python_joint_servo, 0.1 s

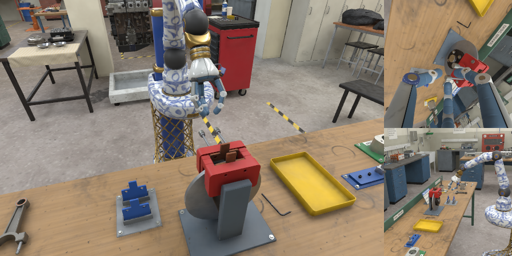R joints 19 10 19 108 -4 32 2, 583 -19 279, 51 0 -86, 86 -1 51, 27, tips 0 -21 146, 19 11 146, -18 10 147. Torso joints 522. Base. Camera 1119 -224 608, -79 23 -56, 28 96 -1
arm.servo_j([0.340, 0.169, 0.326, 1.879, -0.073, 0.566, 0.027])
arm.gripper.move(0.027)
arm.move_thumb(0.000, -0.021, 0.146)
arm.move_index(0.019, 0.011, 0.146)
arm.move_middle(-0.018, 0.010, 0.147)
torso.move(0.522)
base.move(0.000, 0.000, 0.000)

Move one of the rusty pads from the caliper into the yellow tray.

arm.servo_j([0.320, 0.247, 0.322, 1.697, -0.091, 0.840, 0.028])
arm.gripper.move(0.026)
arm.move_middle(-0.019, 0.011, 0.147)
